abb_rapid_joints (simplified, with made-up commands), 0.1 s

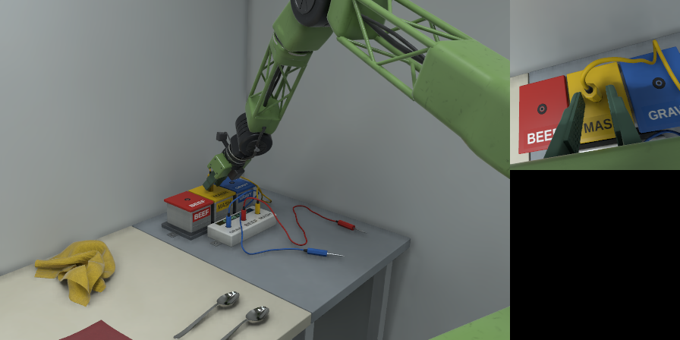R joints 2 66 79 103 14 -121, 1153 16 101, 60 22 -77, 34 -94 0, 32. Torso joints 865. Base. Camera -143 628 662, 81 -48 -34, -50 -87 3
MoveAbsJ [2.2,66.3,79.4,103.3,14.4,-121.1], v10, fine, tool0;
g_MoveTo 31.6;
Set_torso [865.0];
Set_base [0.0,0.0,0.0];

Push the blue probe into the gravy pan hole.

MoveAbsJ [2.3,66.0,79.8,103.5,14.5,-121.3], v20, fine, tool0;
g_MoveTo 33.6;
Set_base [0.1,0.2,0.0];
